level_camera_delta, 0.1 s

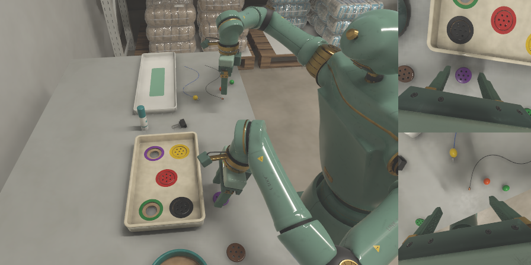R 89 560 852, 0 100 0, 20 0 98, 110. L 39 617 415, -31 95 -1, 0 1 100, 64. Camera 656, -1 69 72, 100 2 0

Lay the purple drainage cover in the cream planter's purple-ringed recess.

R500500500 L500503500
